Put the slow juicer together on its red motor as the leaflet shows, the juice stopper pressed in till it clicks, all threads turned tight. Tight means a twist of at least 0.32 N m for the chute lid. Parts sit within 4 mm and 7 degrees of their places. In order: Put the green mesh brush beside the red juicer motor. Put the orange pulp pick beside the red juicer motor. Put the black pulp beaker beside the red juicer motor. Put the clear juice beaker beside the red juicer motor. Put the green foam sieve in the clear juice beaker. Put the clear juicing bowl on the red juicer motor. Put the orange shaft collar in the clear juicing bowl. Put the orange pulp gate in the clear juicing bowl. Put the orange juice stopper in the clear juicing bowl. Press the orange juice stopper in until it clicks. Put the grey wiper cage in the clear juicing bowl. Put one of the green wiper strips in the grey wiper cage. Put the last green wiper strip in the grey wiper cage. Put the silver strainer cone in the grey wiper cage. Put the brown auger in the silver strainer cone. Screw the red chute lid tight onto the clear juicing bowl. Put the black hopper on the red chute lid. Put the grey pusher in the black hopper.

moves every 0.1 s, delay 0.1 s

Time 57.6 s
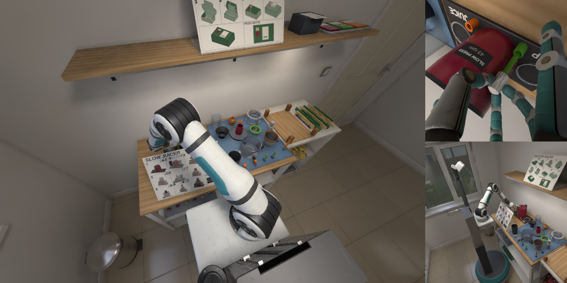C552 R434696402518575563404499529021t500482645i600467640m511515645r489515645l400467640e474570322 E480552

R501480499t500499501i505498496m501501501r499501501l495498496
R502474500499500500500t500498501i507498495l493498495
R502473502498500500500i507498495m501502501r499501501l493498495
R502474504496500499500t500498501i507498494r499501501l493498494
R501477505496500498500i506498495m501501501l494498495
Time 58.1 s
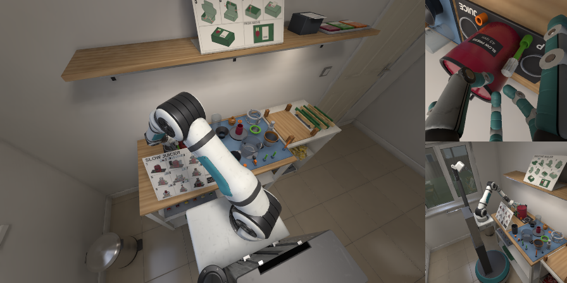C552 R434685403518577562404499529024t500480646i607465635m512516646r488516646l393465635e478564320 E480552

R501486503497500498500i504499497l496499497
R501494501l494498494
Ri504499496l496499496
hold
hold
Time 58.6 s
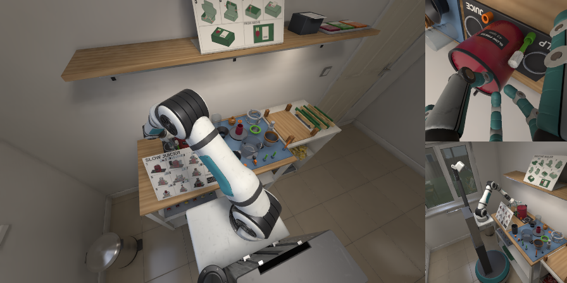C552 R434680405520579559404503528026t500479646i611464631m513517647r488517647l388464630e480562319 E480552

hold
R505485503497500499500t500499500m500501500r499501500
R509470507493501497500
R519460509491501496500
R528458508490501495500
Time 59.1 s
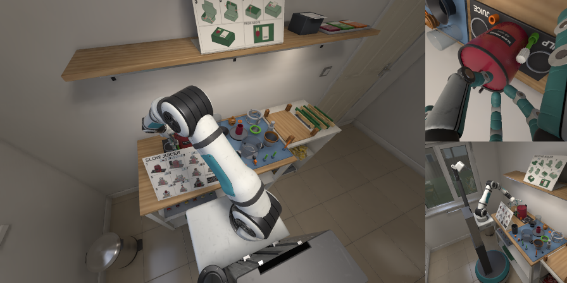C552 R437672407522582553405507529028t500478646i613464629m513518647r487518647l387464629e483559319 E480552

R538462505490502496500
R544469501491503496500
R549476499493504496500
R550480497495504497500
R552484497496504497500
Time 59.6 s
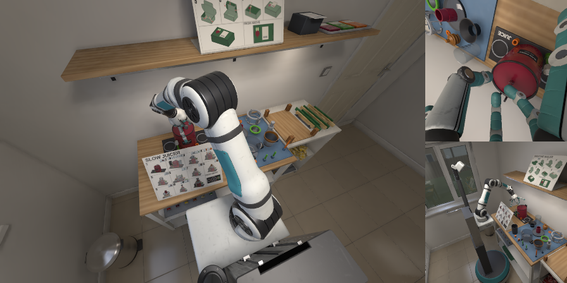C552 R459656408530587538407519531028t500478646i613464629m513518647r487518647l387464629e496550317 E480552

R553487496496504497500
R553491495497504497500
R553493495498504497500
R554497495499505497500
R554500495500505497500
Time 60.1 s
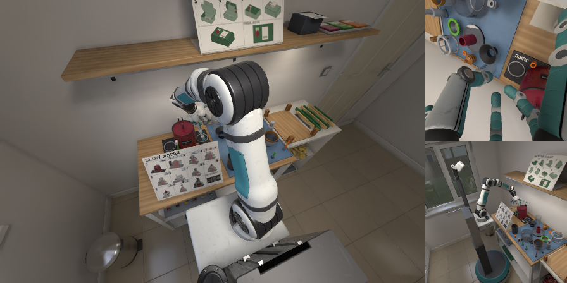C552 R487650405537587531410525536028t500478646i613464629m513518647r487518647l387464629e508542312 E480552

R554503496501505498500
R554505496501505498500
R554507495502505497500
R553509495503505497500
R552512495504505498500
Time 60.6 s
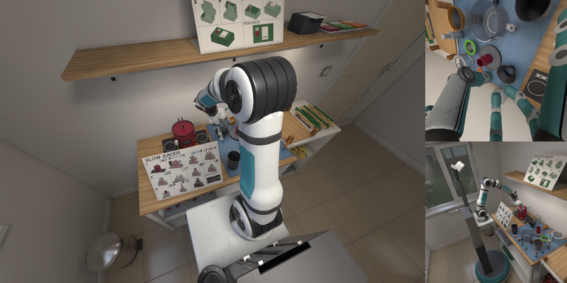C552 R516653403543585530415528545028t500478646i613464629m513518647r487518647l387464629e517539309 E480552

R552513496505505498500
R551514496505505498500
R551515496505505498500
R551516496506505497500
R551517496506505497500
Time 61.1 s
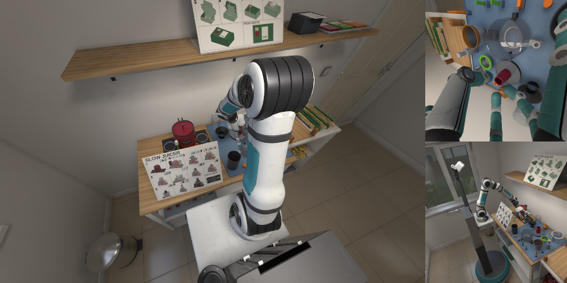C552 R544661401549581532421526555028t500478646i613464629m513518647r487518647l387464629e524538310 E480552

R550518496506505498500
R550518497507505498500
R550518497508505498500
R550519497508505498500
R550519497508504498500
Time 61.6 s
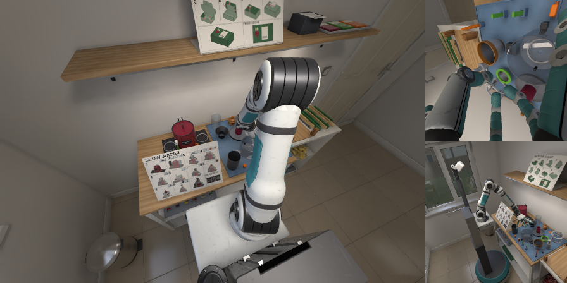C552 R572671400555575537427521565028t500478646i613464629m513518647r487518647l387464629e532541317 E480552

R549519497508504499500
R549520498508504499500
R550520499509504498500
R550520499510504498500
R549520499510504499500
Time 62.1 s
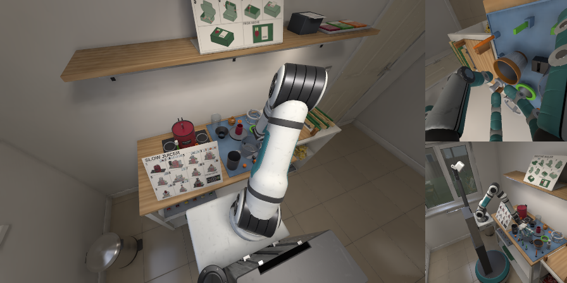C552 R598683399560567543433513573028t500478646i613464629m513518647r487518647l387464629e545549327 E480552

R549521500509504499500
R547521501509504499500
R540519503508503500500
R531515504506502500500
R517507502504501499500
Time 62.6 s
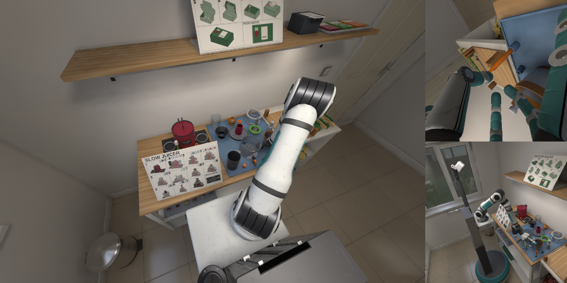C552 R622694400563560549438501578028t500478646i613464629m513518647r487518647l387464629e562561334 E480552

R505501500
hold
R499498499
hold
hold
R499499498
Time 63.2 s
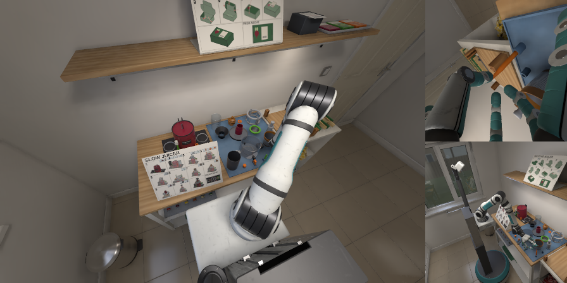C552 R625695401564558550438500579028t500478646i613464629m513518647r487518647l387464629e565565335 E480552

R498499498
hold
R499499499
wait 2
R504504503
R510508507
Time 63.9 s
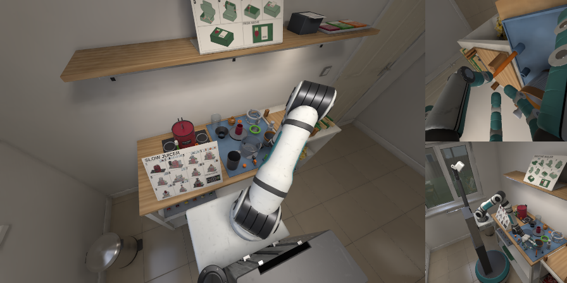C552 R625695401564558550438500579028t500478646i613464629m513518647r487518647l387464629e565565336 E480552

R513511510
R513512510
R511510507500501500500
R509506505
R504503502500500500500
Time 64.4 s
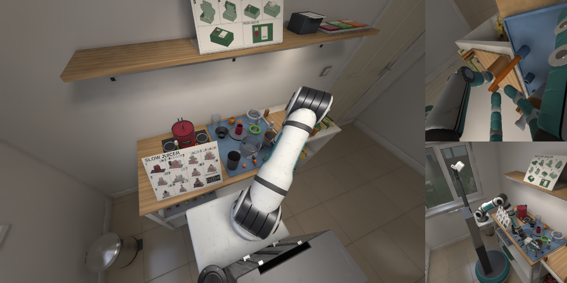C552 R631701406564559550439500579028t500478646i613464629m513518647r487518647l387464629e569572339 E480552

R501500500
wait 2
Rt500501500m499498500r501499500
Rt500505500m497496500r503496500
Rm497496500
Rt500505500m497495500r503496500
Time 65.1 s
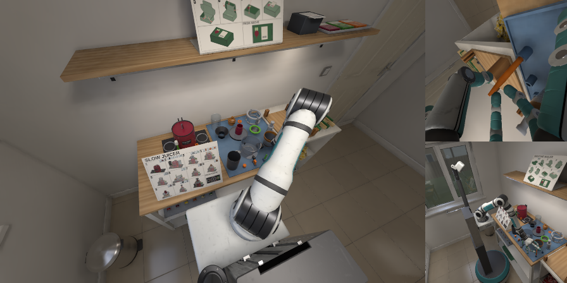C552 R633702407564559550439500579026t500479646i613464629m512517647r488517647l387464629e570573340 E480552

Rt500505500m497495500r503495500
Rt500505500m497495500r503496500
Rt500505500m496495500r503495500
Rt500505500m496495499r504495499
Rt500505500m496495499r504495499
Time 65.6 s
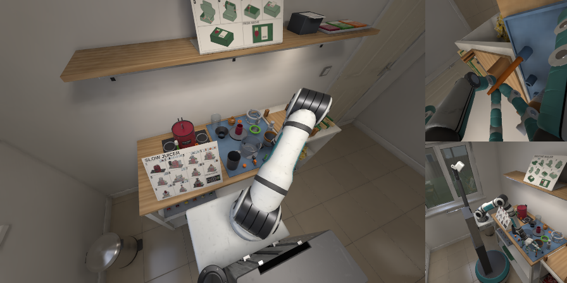C552 R633702407564559550439500579010t500487647i613464629m508510647r492511647l387464629e570573339 E480552

Rt500500499m499499499r504495500
Rt500509494i498500502m494492494r505493495l502500502
Rt500517488i495502505m490486489r510487489l505502505
R499498499t500524483i494502505m486482485r513483484l506502505
R499489499t500523484i494502505l506502505
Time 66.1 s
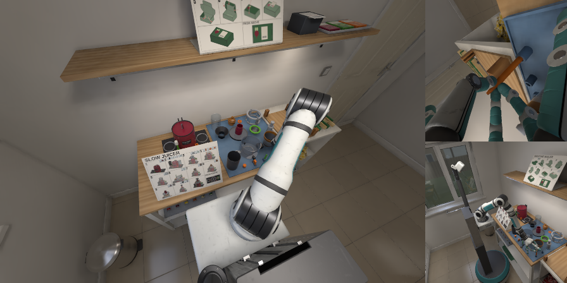C552 R633702407564559550439500579005t500489646i612464630m506508647r494508647l388464630e570573339 E480552

R499480499t500522485i494502505l506502505
R499475498i494502505l506502505
R497474498500502501500t500521486i494502505m488481486l506502505
R491474497500505503500i494502504m488481485l506502504
R486476497500507504500
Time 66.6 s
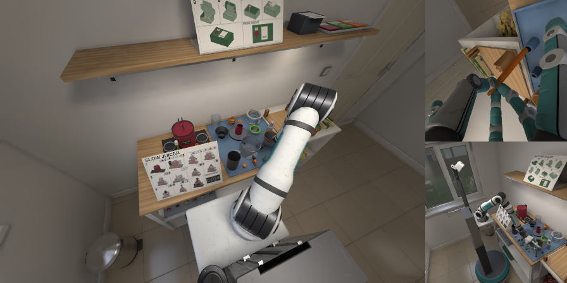C552 R632693406564559549440499580004t500490646i603467638m506508647r494508647l397467638e567566335 E480552

R490484498500505503500
Ri496501502l504501502
R500499498i495501503l505501503
hold
R499498499500501501500i496501502l504501502
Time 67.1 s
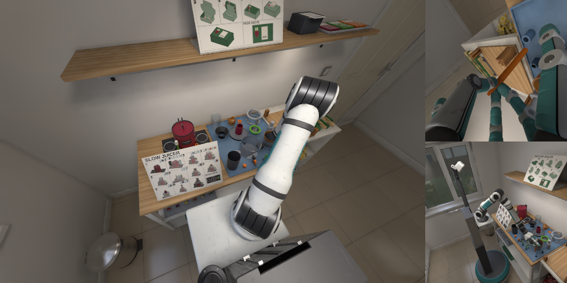C552 R628687406565562545445497584004t500490646i596469642m506508647r494508647l404469642e562560333 E480552

R492490498500505503500
R483482497501509505500
R475478496502512507500i498501501l502501501
R471478496502514509500
R469481497503515510500
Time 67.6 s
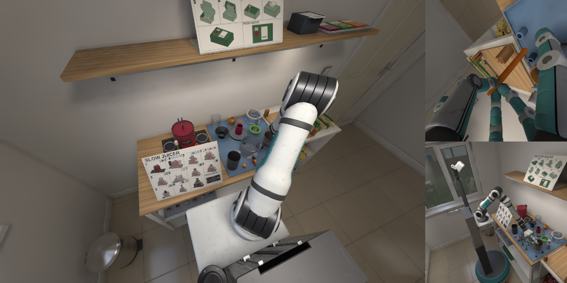C552 R622681405565566538456492589004t500490646i592470644m506508647r494508647l408470644e556555330 E480552

R469485498504515510500
R470489499504515511500
R471492499504515511500
R472494499505515511500
R472495499505515511500
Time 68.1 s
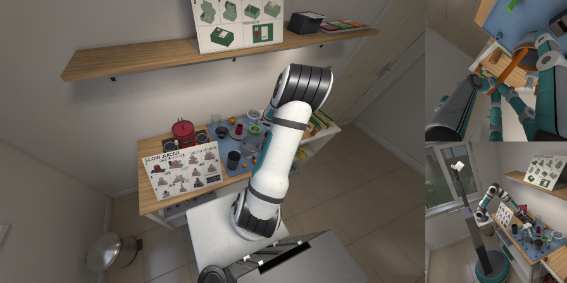C552 R606674404560576525485480597004t500490646i591471645m506508647r494508647l409471645e547548326 E480552

R473496500505515511500
R473497500505515511500
R473499501505515511500
R474499500504515511500
R475500500504514511500t500520487i499500500m489480485r513482485l501500500
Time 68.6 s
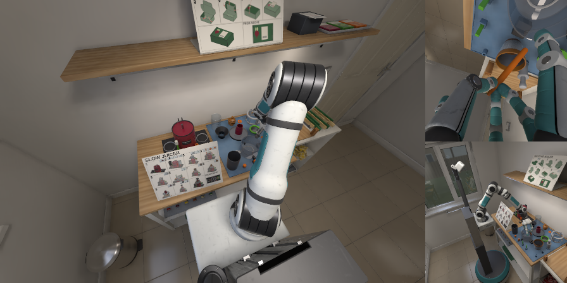C552 R590672405550585517518471594004t500490646i591471645m506508647r494508647l409471645e542547324 E480552

R475500501504514511500
R474500501504515511500
R474500501503516511500
R475501501503516510500
R475501501502515510500
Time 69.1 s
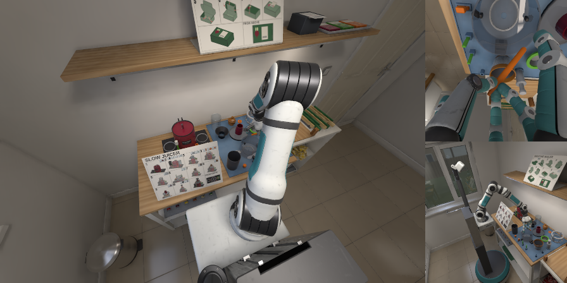C552 R575673405536593511549471582004t500490646i589471645m506508647r494508647l411471645e539546324 E480552

R475502501502515510500
R476502501502516510500
R476502501501516510500
R475502501500516511500
R475502501500516510500
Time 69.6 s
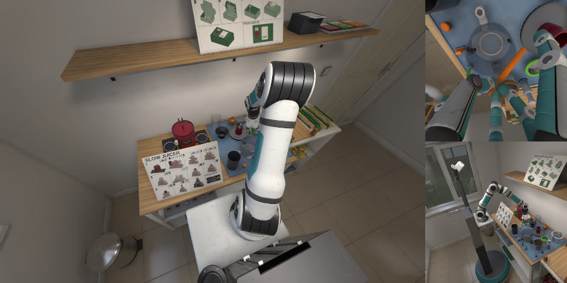C552 R561675406521598506576480562004t500490646i590471645m506508647r494508647l410471645e537547326 E480552

R476502502500516510500
R476502501500516510500
R477502501499515509500
R486501500499509505500
hold
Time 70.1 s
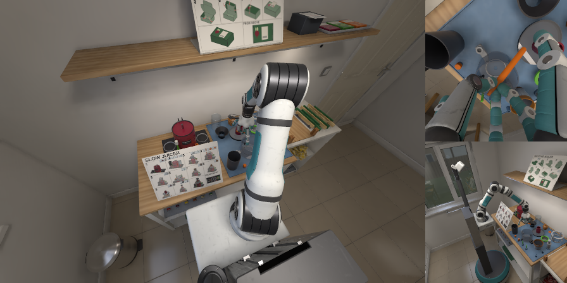C552 R547676407504600501593495537004t500490646i590471645m506508647r494508647l410471645e536549328 E480552

R501499499500500501500
R501499499
hold
hold
hold
hold
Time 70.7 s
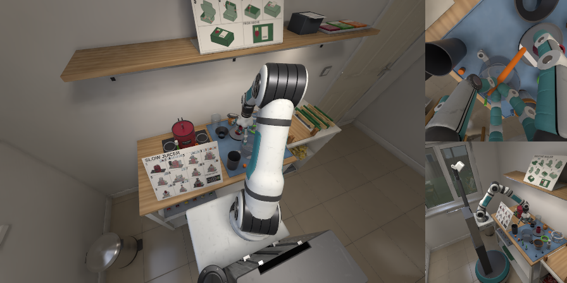C552 R546676408502600501594497534004t500490646i590471645m506508647r494508647l410471645e536549329 E480552

R501500498
hold
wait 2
R490500501499507503500
R479502502498514507500
R475503501497516509500
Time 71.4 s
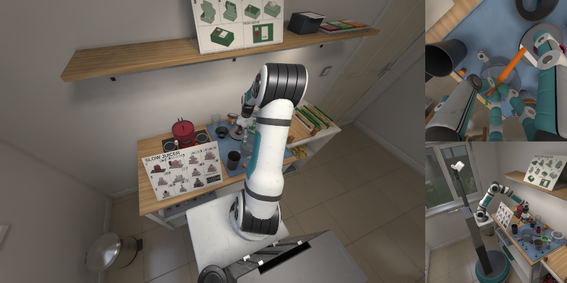C552 R544677408501600500595499530004t500490646i590471645m506508647r494508647l410471645e536549329 E480552

R475503501497516509500
R476503501496516509500
R476503501496516509500
R476502502495516509500
R475503501494516508500
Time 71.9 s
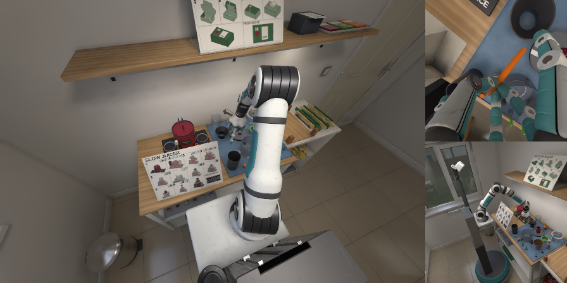C552 R530679409484599496599516500004t500490646i590471645m506508647r494508647l410471645e535552333 E480552

R475503501494516508500
R476503501494516508500
R476503502493516508500
R476503502493515508500
R476504502492515508500m488480484r512481484
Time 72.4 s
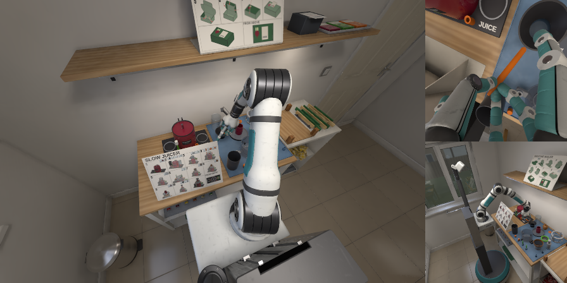C552 R516681410468594491590528468004t500490646i590471645m506508647r494508647l410471645e533556337 E480552

R476503501492515508500
R476504501491514507500
R476503501491514507500
R476504501490514508500
R476503501490514508500
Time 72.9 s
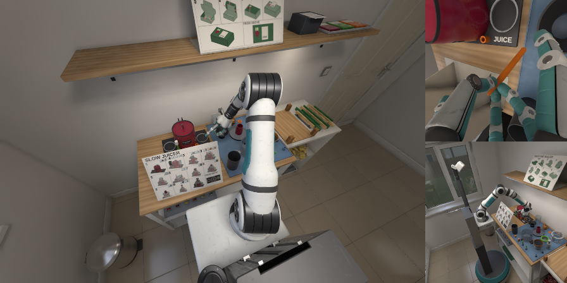C552 R502683411453587487573531440004t500490646i590471645m506508647r494508647l410471645e531561342 E480552

R476504501489514507500
R475504501489513506500
R475504502488513507500
R476504502488513507500
R476504501488512507500
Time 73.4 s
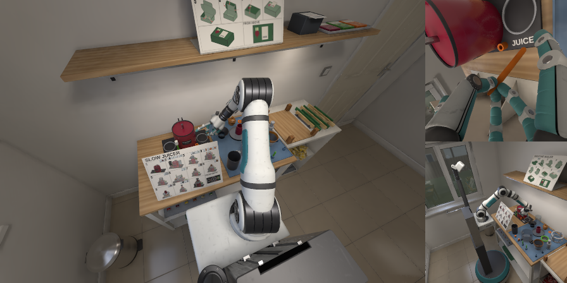C552 R488685412438577484551524417004t500490646i590471645m506508647r494508647l410471645e529568347 E480552

R476504501487511506500
R476505501486511506500
R476506501487511506500
R479508501489510506500
R484509500490507504500
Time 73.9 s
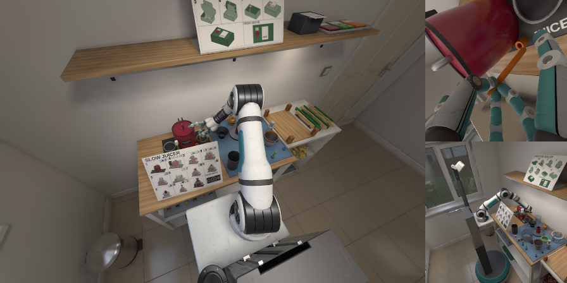C552 R474688413426565481530506405004t500490646i590471645m506508647r494508647l410471645e525576353 E480552

R492505500494504502500
hold
hold
hold
R498502500500500499500
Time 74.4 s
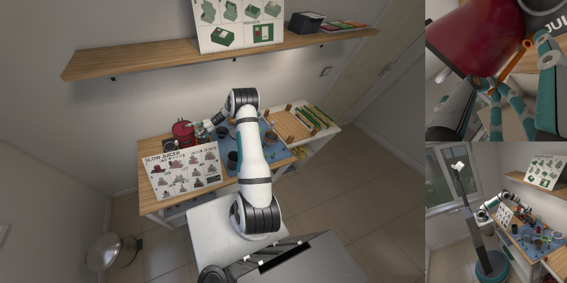C552 R470691414423560480523498403004t500490646i590471645m506508647r494508647l410471645e524580355 E480552

R496505501499500498500
R497506501
R499505500
R500506499500500500500
R501507499
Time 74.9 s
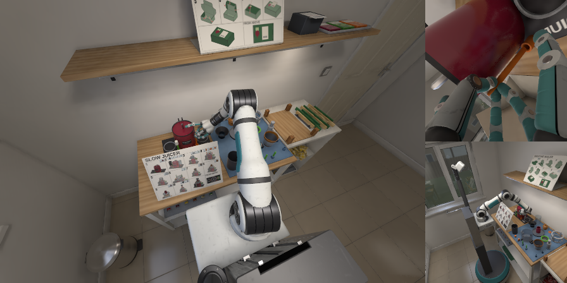C552 R468693414424561480523496403004t500490646i590471645m506508647r494508647l410471645e523582356 E480552

R501511499
R501513499
R500511499
R500508499
R501504499
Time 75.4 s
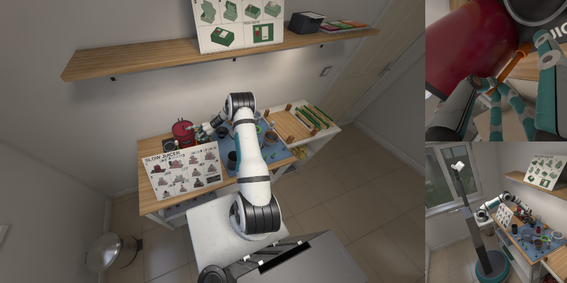C552 R468699414424561480523496403004t500490646i590471645m506508647r494508647l410471645e523586357 E480552

hold
hold
hold
R500499499t500510494m494489493r506490493
Rt500499500m500499500r500499500
Rm500501500r500501500
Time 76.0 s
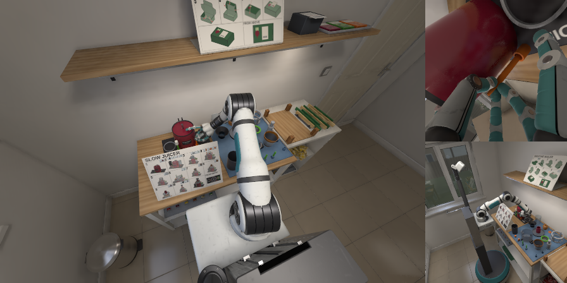C552 R468701414424561480523496403004t500490646i590471645m506508647r494508647l410471645e523587358 E480552

Rm500501500r500501500
Rt500500499m500501499r500501499
Rm501501499r500501499
Rt500496499i502500499m503504499r497503499l498500499
Rt500493500i512496493m503505500r497505500l488496493
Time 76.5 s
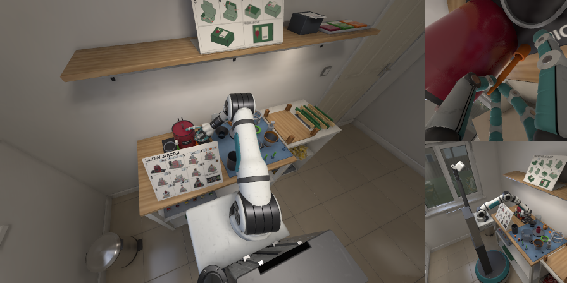C552 R468701414424561480523496403009t500487646i590471645m507509647r493510647l410471645e523587358 E480552

Rt500494500i516495491l484495491
Rt500498500i515495490l485495490
R501493499i512496491l488496491
R501482499i505498495l495498495
R503473498500499499500i508498493l492498493
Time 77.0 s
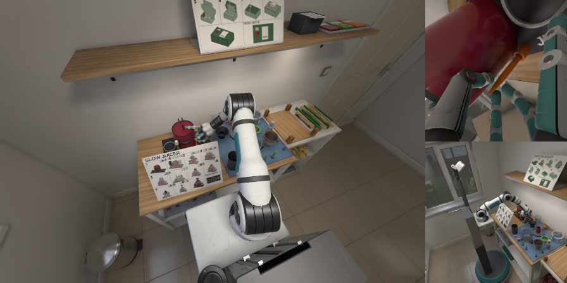C552 R468700414424561480523496403020t500482646i606466635m510514647r490514647l394466635e523587358 E480552

R507470496501498498500
R512470494502497497500t500500501i505498495l494498494
R517470491503496495500l498499498
R515477492503496495500
R508489496l498499498
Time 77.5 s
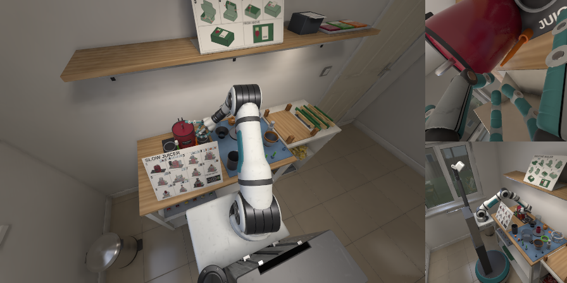C552 R473685412428566479527498404020t500482647i612463630m511514647r490515647l388464630e524574351 E480552

Rl499500499
hold
R500499499
Rt500497501i499501501m502503501r498503501l501500501
Rt500479506i493503507m512517506r488517506l507502506
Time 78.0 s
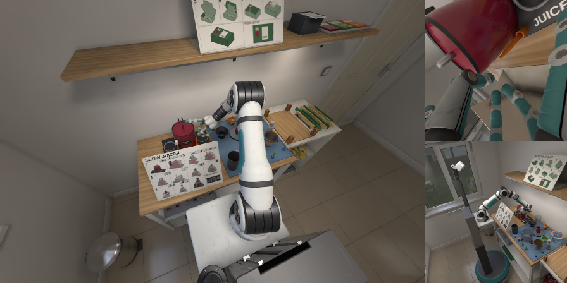C552 R475683411430568478528498404020t500482647i613463629m511514647r490515647l388464630e525571350 E480552

Rt500455506i483506512m527538506r472538506l517505512
Rt500439500i477508515m537550500r463550500l523508515
Rt500450494i479507512m532544494r468543494l520507511
Rt500468493
Rl506502503
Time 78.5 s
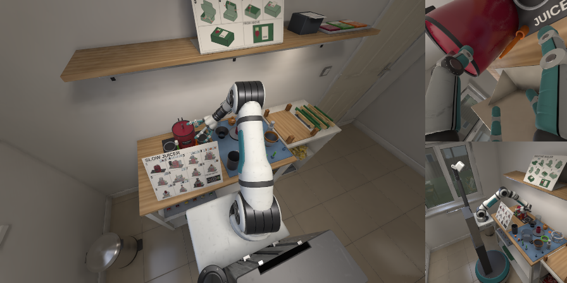C552 R475682411430568478528498404136t500422651i592470644m544561652r456561652l408470644e525571350 E480552

Rt500495498
Rr499502499
R505493497501499499500t500505500i496501500m498498500r502498500l505501500
R513483493502497496500t500508500i493502500m496494500r504495500l508502500
R522473488504494494500t500511500i491503500m494492500r506492500l510503500
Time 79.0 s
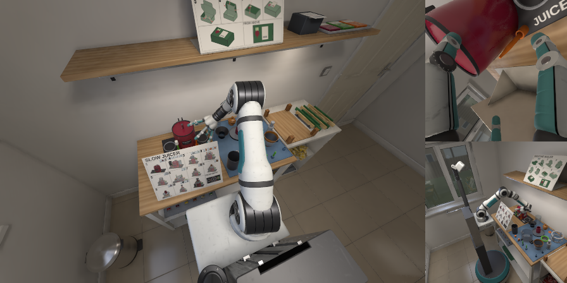C552 R476682411430568478529499404158t500410647i585473647m552572647r448572647l415473647e525570349 E480552

R529466484505491492500t500510500i490503500m494491500r506491500l510503500
R533464480506490490500t500509500i490503500m494492500r506491500l510503500
R535467478507489490500t500506500i489503500m494491500r506491500l510503500
R536472476507488490500t500505500i489503500m493491500r507491500l510504500
R535479474507487489500t500505500i489504500m493491500r507491500l511504500
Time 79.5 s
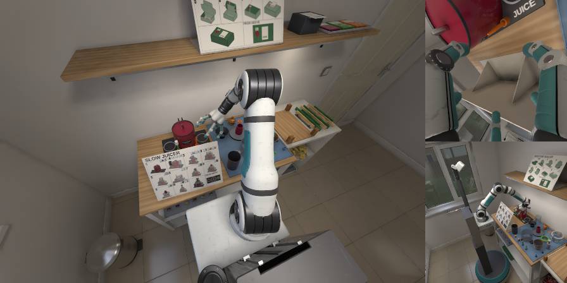C552 R491665402445580476543503410131t500426647i570477647m543559647r457559647l431477647e528554335 E480552

R534485473507486489500t500507500i491503500m494492500r506493500l509503500
R533491473507486490500t500508500i496502500m498497500r502497500l504501500
R532497474507487490500t500508500i497501500m498497500r502497500l503501500
R530504475507487489500t500499500i494502500m497495500r503495500l506502500
R527510477507487489500t500512499i475508496m485479496r515479496l524508496
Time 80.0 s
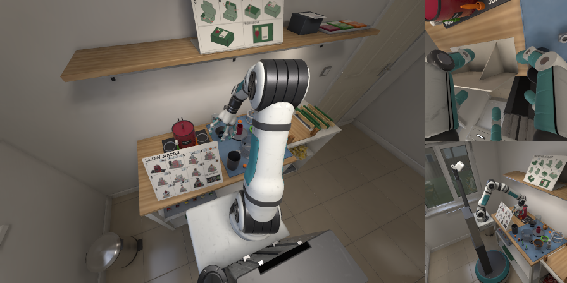C552 R510659389467592478564505423109t500436647i559481647m536550647r464550647l441481647e530543319 E480552

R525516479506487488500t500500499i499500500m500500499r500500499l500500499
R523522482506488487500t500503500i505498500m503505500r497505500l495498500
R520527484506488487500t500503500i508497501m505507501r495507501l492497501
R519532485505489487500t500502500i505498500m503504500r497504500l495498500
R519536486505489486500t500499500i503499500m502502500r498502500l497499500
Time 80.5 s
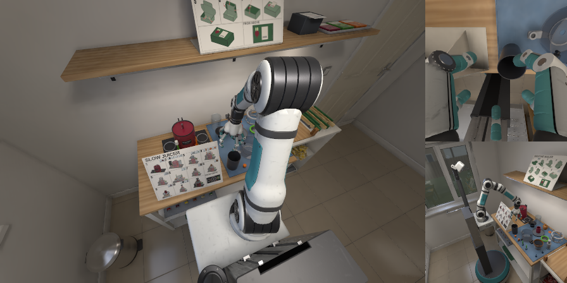C552 R524670379493599485581497441100t500440647i554482646m534546646r466546646l446482646e530539313 E480552

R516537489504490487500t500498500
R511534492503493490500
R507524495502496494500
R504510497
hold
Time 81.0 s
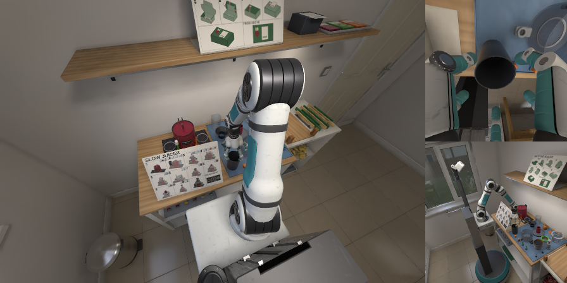C552 R531688374514599491587483453103t500440647i557481646m535548646r465548646l443481646e527543320 E480552

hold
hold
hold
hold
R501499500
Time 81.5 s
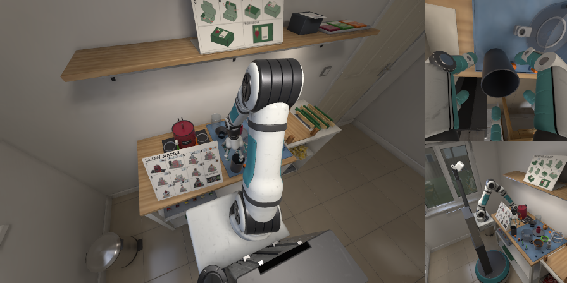C552 R532688374515599492587483453103t500440647i557481646m535548646r465548646l443481646e527543320 E480552

hold
hold
hold
R508496493
R514493487500499499500
R515497486
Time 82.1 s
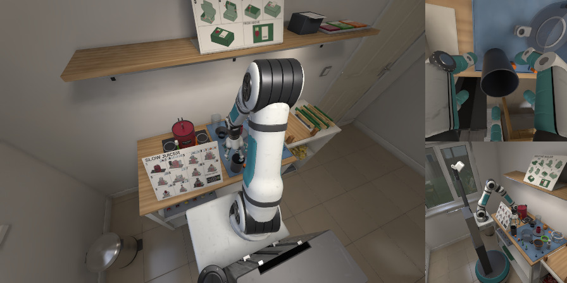C552 R533688373515599492587483453103t500440647i557481646m535548646r465548646l443481646e528543319 E480552

R512504489500500500500
R507505495
hold
R501499499
hold
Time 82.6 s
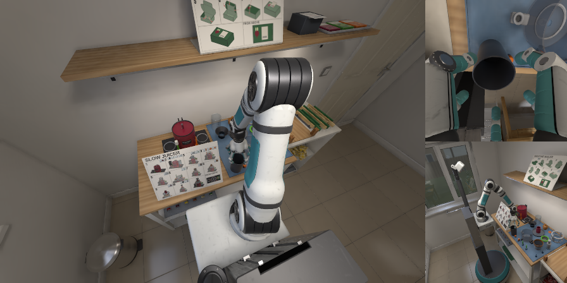C552 R538688369515598492587483454103t500440647i557481646m535548646r465548646l443481646e529542317 E480552

hold
hold
R500511499
R500522499
R501525500
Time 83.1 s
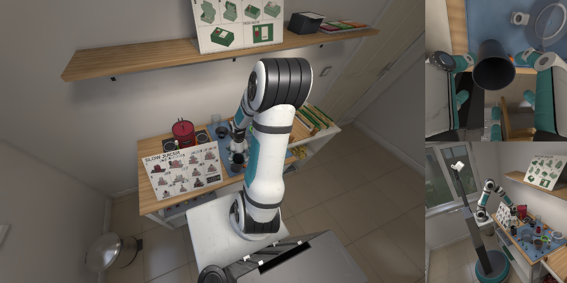C552 R538690369515598492587483454103t500440647i557481646m535548646r465548646l443481646e529542319 E480552

R501520500
R501511499
R500503499
hold
hold
